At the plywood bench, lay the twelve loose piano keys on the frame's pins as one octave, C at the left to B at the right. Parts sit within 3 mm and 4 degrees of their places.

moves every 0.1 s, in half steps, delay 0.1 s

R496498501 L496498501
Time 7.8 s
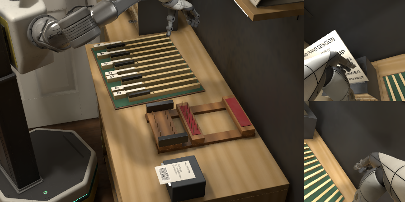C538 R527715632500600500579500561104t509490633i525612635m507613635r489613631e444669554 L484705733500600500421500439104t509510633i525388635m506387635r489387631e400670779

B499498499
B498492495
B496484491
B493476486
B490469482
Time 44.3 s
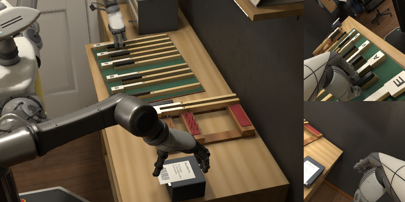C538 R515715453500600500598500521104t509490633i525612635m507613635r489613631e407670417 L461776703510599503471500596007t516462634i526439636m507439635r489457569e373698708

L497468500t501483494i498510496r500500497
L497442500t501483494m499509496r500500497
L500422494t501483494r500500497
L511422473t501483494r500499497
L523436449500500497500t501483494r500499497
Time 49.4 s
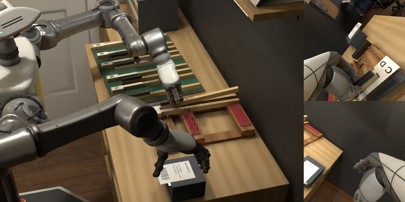C538 R515715452500600500598500521104t509490633i525612635m507613635r489613631e407670417 L520763581529596502476506597006t517462634i527440636m507439635r489453560e454724679

L500508503500500503500t501483494i497508497
L498510501498500504500t501483494
L500510503498500504500t501483494
L500508503498500504500t501483494
L500506503500500506500t501483494
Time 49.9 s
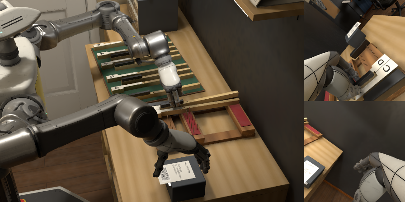C538 R515715452500600500598500521104t509490633i525612635m507613635r489613631e407670417 L520766581525597501476506597006t517462634i525440636m507439635r489453560e454725678

Lt501483494
L498498501t501483494
Lt501483494
Lt501483494
Lt501487496i499506498m499507496
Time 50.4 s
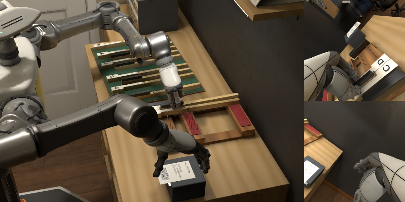C538 R515715452500600500598500521104t509490633i525612635m507613635r489613631e407670417 L520766581524597501476505597006t517462634i525440636m507439635r489453560e454725678

Lt500496499i500502499m500503499
Lt500501500i500499500m500499500
hold
Li500499500m500499500
Lt500501500i500499500m500499500
Lt500503500i500497500m500497500
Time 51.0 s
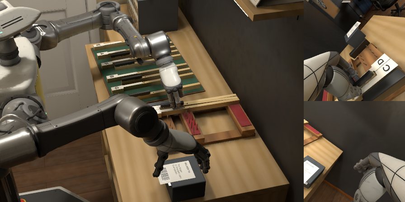C538 R515715452500600500598500521104t509490633i525612635m507613635r489613631e407670417 L520766581524597501476505597010t516464635i526438636m507437635r489453560e454725678

Lt499504500i500496500m500496500
hold
Lt500501500i500497500r500501503
L498496501t500499500r500503507
L497484503r500503507
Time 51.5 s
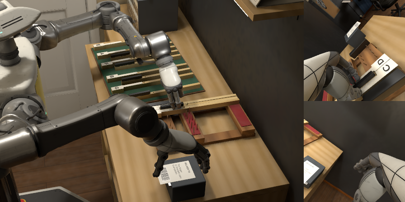C538 R515715452500600500598500521104t509490633i525612635m507613635r489613631e407670417 L520766581524597501476505597018t516467635i526433636m508433636r489454562e454725678

L492468509m499500500r500502507
L480464538501498504500
L468470568502496509500r500500503
L460484589501496510500
L454494598501496510500
